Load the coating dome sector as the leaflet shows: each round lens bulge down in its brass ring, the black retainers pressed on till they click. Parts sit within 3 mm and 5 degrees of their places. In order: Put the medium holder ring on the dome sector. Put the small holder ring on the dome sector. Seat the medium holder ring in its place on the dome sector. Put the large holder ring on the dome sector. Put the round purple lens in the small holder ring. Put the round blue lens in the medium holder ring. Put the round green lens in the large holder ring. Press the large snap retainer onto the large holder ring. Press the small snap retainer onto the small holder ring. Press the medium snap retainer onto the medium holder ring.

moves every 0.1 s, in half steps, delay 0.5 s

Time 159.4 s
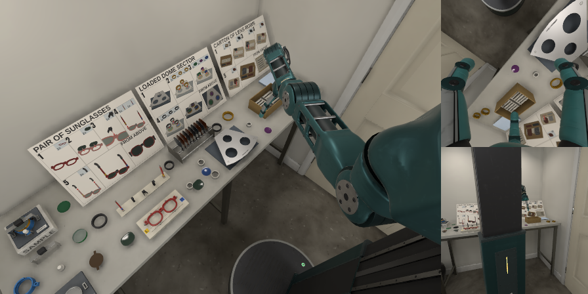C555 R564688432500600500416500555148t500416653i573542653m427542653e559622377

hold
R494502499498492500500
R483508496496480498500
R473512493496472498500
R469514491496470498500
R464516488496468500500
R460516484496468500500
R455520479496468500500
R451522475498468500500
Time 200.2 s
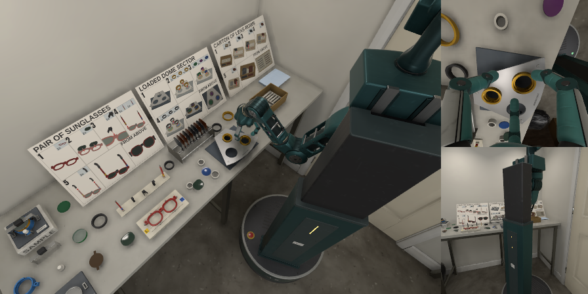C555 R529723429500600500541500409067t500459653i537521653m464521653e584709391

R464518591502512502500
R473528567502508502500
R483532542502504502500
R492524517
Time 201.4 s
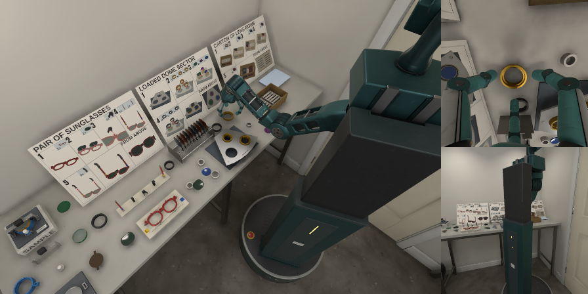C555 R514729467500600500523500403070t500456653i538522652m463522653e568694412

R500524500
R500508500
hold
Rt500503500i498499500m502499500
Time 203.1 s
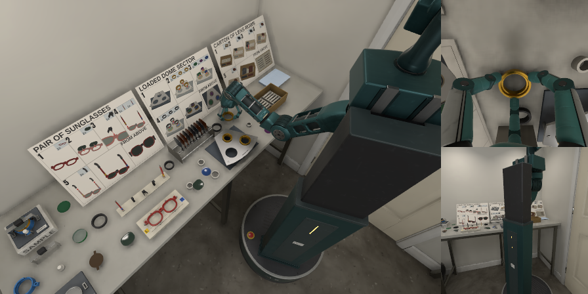C555 R514738467500600500523500403054t500465652i531518652m470518652e569696411

R501436458498494500500
R501442434500492500500
R503456417500490498500
R504470405500488498500
R505482401498486498500
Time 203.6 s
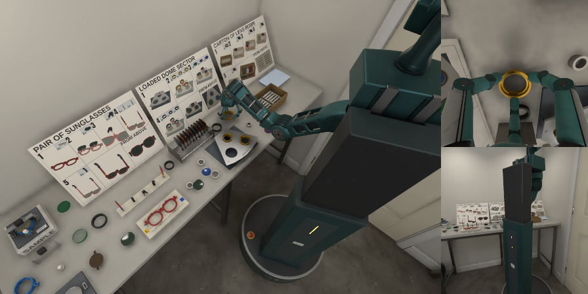C555 R514734466500600500523501403053t500466652i531518652m470518652e569696411

R505492397498486500500
R504498395498484500500
R504502391500484498500
R504504393500482498500
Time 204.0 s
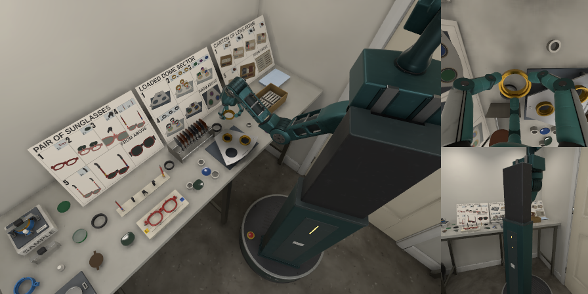C555 R514723454500600501528501404053t500466652i531518652m470518652e568697406

R502506395498480498500
R503508403498480500500
R502514423498484500500
R502520447498488500500
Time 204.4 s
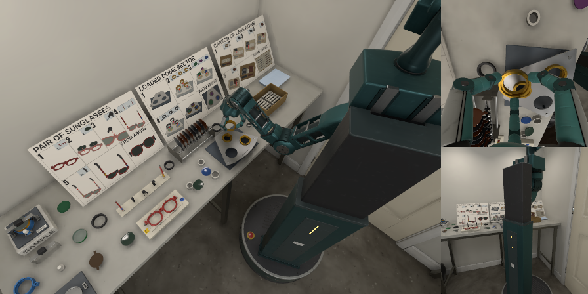C555 R515720433499600500537501407053t500466652i531518652m470517652e571702396

R501514474
hold
hold
hold
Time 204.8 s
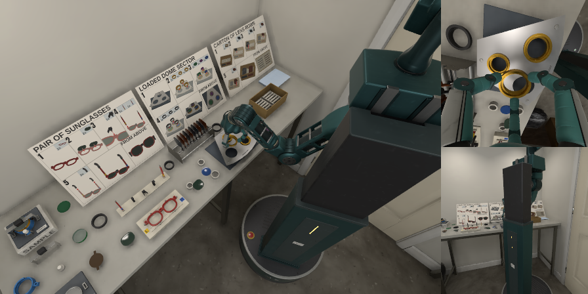C555 R515721412500600501550501413053t500466652i531518652m470517652e574706386

R500506500
R500514498
R502520500
R502520500
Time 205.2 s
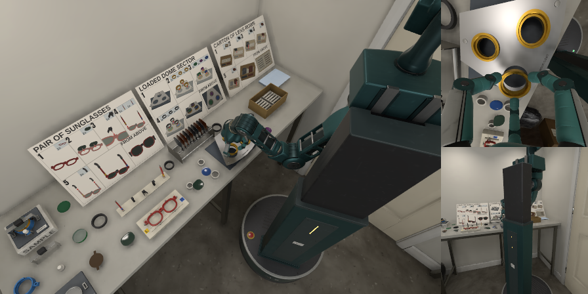C555 R516724405500600500554500416053t500466652i531518652m470517652e577707383

R502520500
R500518500t500511497i485491495m515492495
R500512500t500504499i495497499m505497499
Rt500499500i501500500m499500500
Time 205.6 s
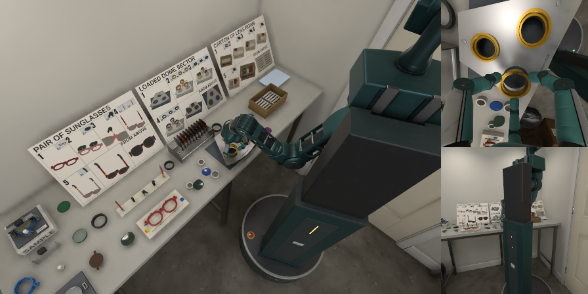C555 R516725405500600500554500416053t500466652i531518652m470517652e578707383

Rt500499500i501501500
Rt500498500i502501500m499501500
Rt500498500i502501500m498501500
Rt500495500i504503501m495503500
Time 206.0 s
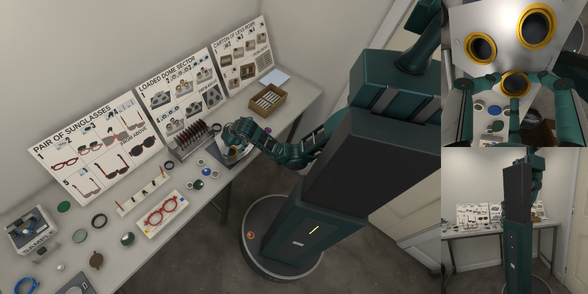C555 R516729405500600500554500416054t500465652i531518652m470518652e580708383

Rt500494500i505503501m494503500
Rt500494500i506503501m494503500
Rt500498500i506504501
Ri507504501m497502500
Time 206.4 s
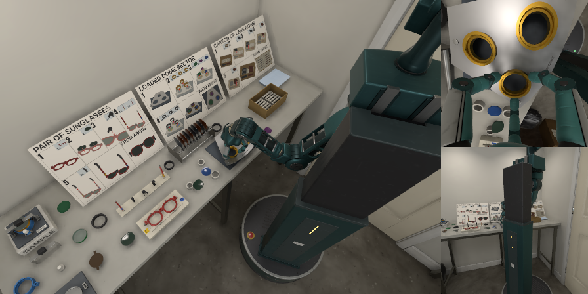C555 R516730405500600500554500416057t500463652i532519652m468518652e580708383

Rm499501501
Ri506504502m501499501
hold
Rt500501500m502499500
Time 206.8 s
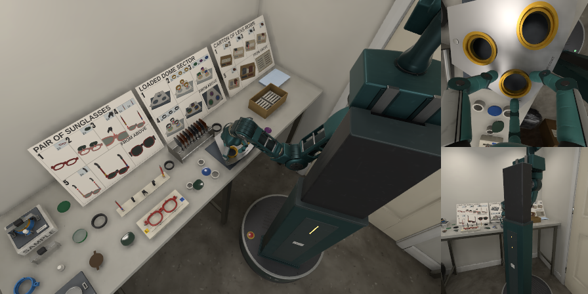C555 R516730405499600500554500416066t500457652i534520652m463521652e580708383

R502500500m502499500
R502484500m502499500
R502470500m501500500
R500472500i498499500
Ri496498499
hold
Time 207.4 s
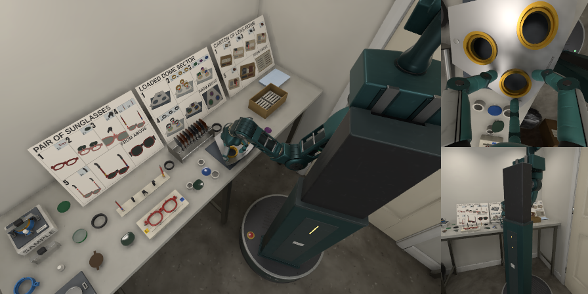C555 R516729405499600500554500416070t500457652i538522652m462522653e580708383

hold
Rm499500500
Rt500494502i504502501m494503501
Rt500481504i516509503m483510503
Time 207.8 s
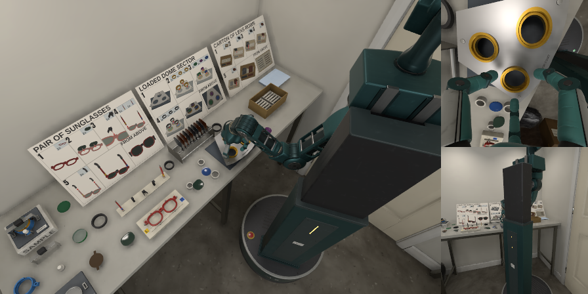C555 R516725404499600500554500416071t500458652i541524653m464521653e578707383

Rt500467502i528516502m471517502
Rt500469499i530517499m470517499
Rt500477497i521512497m480512497
Rt500489497
hold
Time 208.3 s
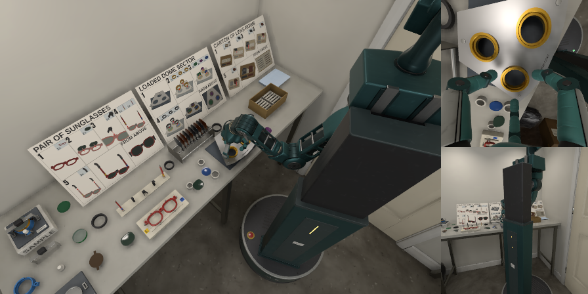C555 R516725405500600500554500416075t500454653i540523653m461523653e578707383

hold
hold
R500488500
R502476502t500505500i498499499m502499499
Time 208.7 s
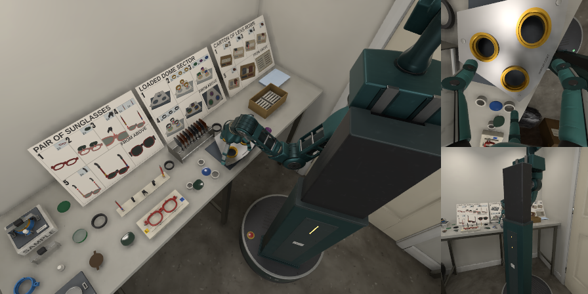C555 R516725404500600500554500416147t500418654i571541654m429541654e578707383

R507480505500502500500t500511500i493496499m507496499
R513492511500504498500t500512500i490494499m509495499
R520500516500506498500t500510500i490494500m510494500
R527500521500510500500t500506500i489494500m510494500
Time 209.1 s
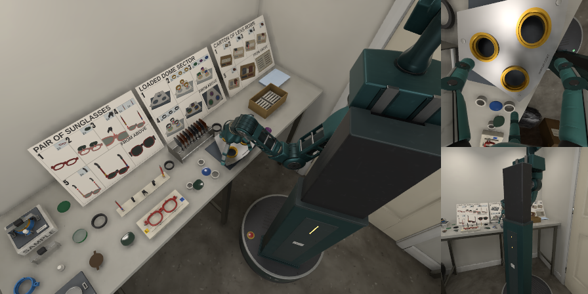C555 R516725404500600500554500416148t500416652i573542653m428542653e578707383

R533500527500514500500t500505500i489494500m511494500
R538500532500516500500t500505500i489494500m510494500
R542500536500518500500t500506500i489494500m511494500
R544500535502520500500t500507500i489494500m511494500
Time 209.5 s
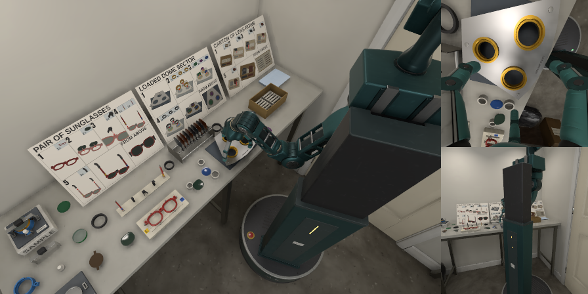C555 R518722406500600500553500415130t500428652i564537652m436537652e576707384

R542500534502520500500t500508500i489494500m511494500
R542500534502518502500t500509500i489494496m510494497
R542500534502518502500t500509500i490494492m510494492
R542500534504518502500t500509500i490494487m510494488
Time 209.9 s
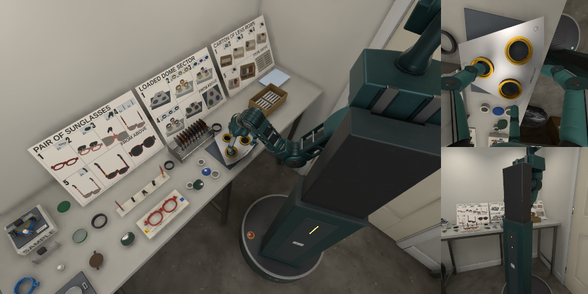C555 R524722412500600500544500410106t500435653i551530652m448530652e580708386

R538500532504518502500t500510499i491495488m510494487
R538500530504518502500t500512493i496498494m504498494
R538500530502520502500t500512489i497498497m503498496
R538500530502520502500t500512486
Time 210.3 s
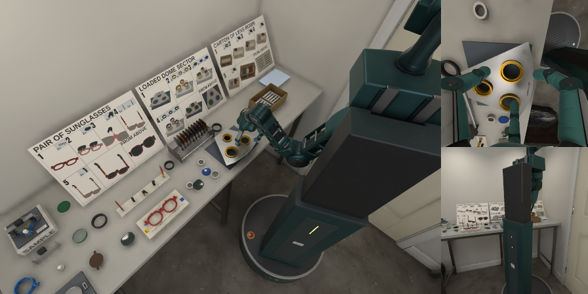C555 R533722419498600501531501405078t500445653i538522650m462522651e584710387

R538502530502518502500t500508496i498499498m503499498
R538504530502518502500t500503501i493496496m507496496
R536504530502520500500t500497502i500500499m500500499
R535506528500520500500t500501496i501500500m499500500
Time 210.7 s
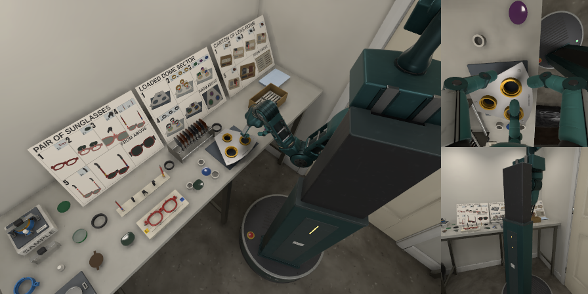C555 R541722425497600503518504402053t500459648i528516638m472516638e589711388

R535508528500520500500t500503495i498499499m502499499
R535510528500520498500t500502496i502501501m498501501
R534514530498522498500
R534518530496522498500
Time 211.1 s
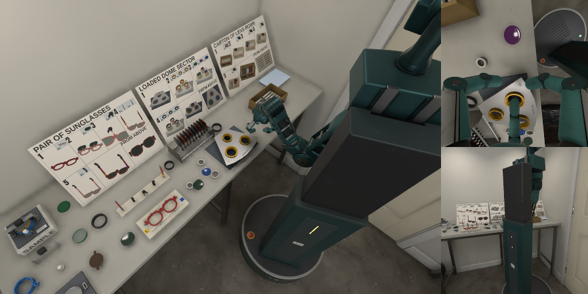C555 R549722432496600505505505400041t500468642i524514635m477514635e593712389

R533524528494522497500
R531530527493522495500
R524534519496518496500
R515536512498512498500
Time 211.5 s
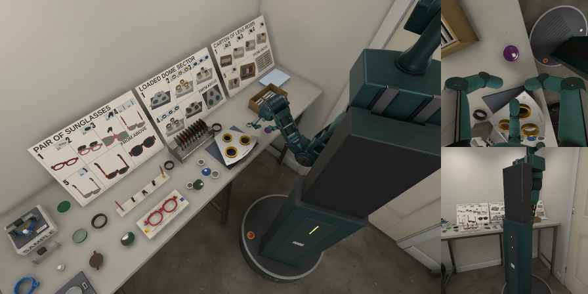C555 R556724438497600505490505401041t500470637i524514635m476514635e595713390

R509532507500506500500
R504524504
R502512502
hold
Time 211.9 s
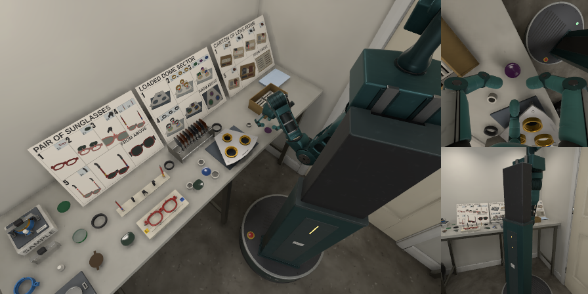C555 R563729443500600500475500403045t500469637i526515636m474515636e597713392

hold
hold
R496514498
R494528497
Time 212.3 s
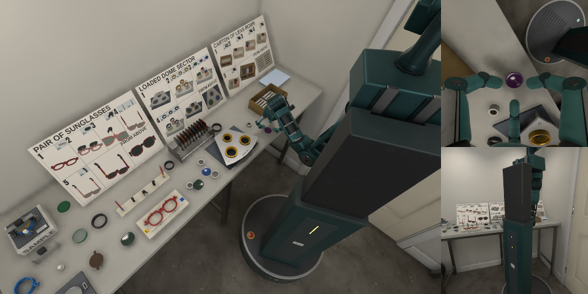C555 R565735445500600500471500404045t500469637i526515636m474515636e600713391

R496534498
R498530500
R500520500
hold
hold
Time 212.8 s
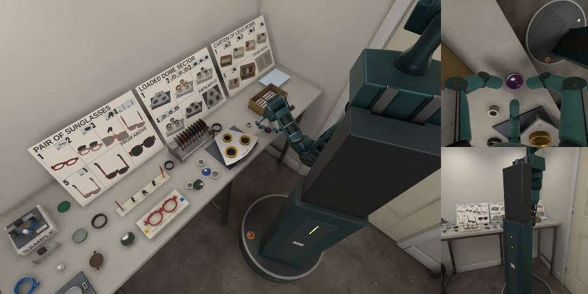C555 R564737445500600500471500404045t500469637i526515636m474515636e601714389

Rt500504500i498499501m502499501
Rt500510500i493496501m507496501
Rt500512500i490494500m510494500
Rt500501499i498499498m502499498
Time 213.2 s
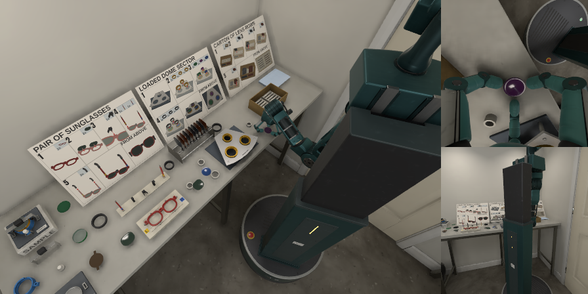C555 R564742444500600500471500404045t500469637i526515636m474515636e603714388

Rt500501497i496498496m504498496
Rt500502497i496498496m504498496
Ri496498498
hold
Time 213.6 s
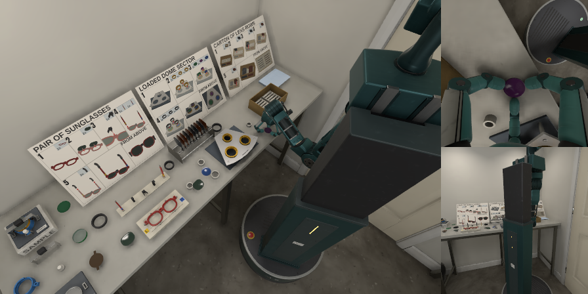C555 R564742444500600500471500404035t500476637i523513637m477513637e603714388

Ri496497498m505497498
hold
hold
R498480498
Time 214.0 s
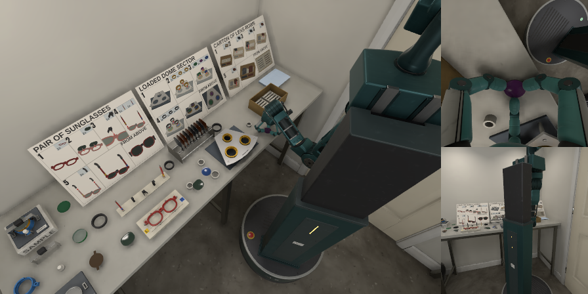C555 R564742444500600500471500404032t500476636i521512635m479512635e603714388

R492460497500498500500t500502499i497499499m503498498
R477446492500494500500
R460444486500488500500
R441448478502482500500
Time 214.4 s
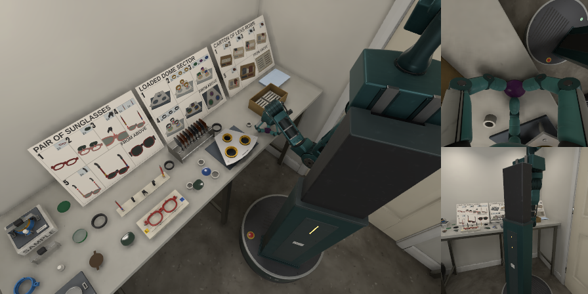C555 R564742444500600500471500404032t500476636i521512635m479512636e603714388

R426458472502478502500
R414472467502478502500
R403482464500480502500
R395492461498482500500
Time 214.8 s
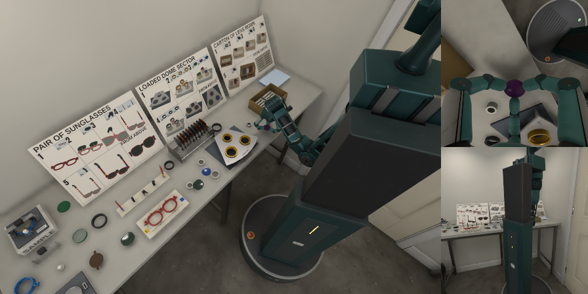C555 R561734443500600500473500404032t500476636i521512635m479512636e599713390

R393496462496484498500i497498499
R393500460496486498500t500503499m504497498
R395500461498486500500t500503498i496497498m505497497
R414500467500488502500
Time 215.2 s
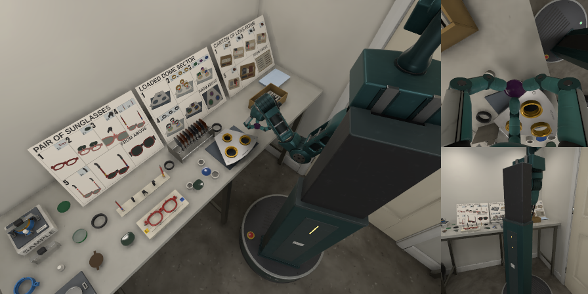C555 R545726437499600502488502401032t500476636i521512635m479512636e590711393

R435498477500490502500
R466498488
R487500495
hold
